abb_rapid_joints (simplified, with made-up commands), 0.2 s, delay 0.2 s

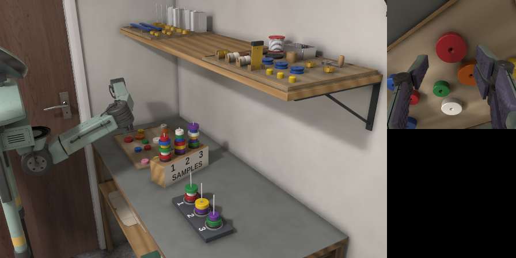R joints 7 109 -89 87 -77 95 -67, 683 326 73, 9 -6 -99, 54 84 -1, 61. Torso joints 576. Base. Camera 206 -1404 822, 41 82 -39, 89 -45 -2
MoveAbsJ [7.1,109.0,-88.8,86.7,-76.6,94.8,-67.4], v10, fine, tool0;
g_MoveTo 61.2;
Set_torso [575.7];
Set_base [0.0,0.0,0.0];

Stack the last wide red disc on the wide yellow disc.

MoveAbsJ [7.4,108.0,-89.6,87.7,-77.7,93.5,-67.0], v80, fine, tool0;
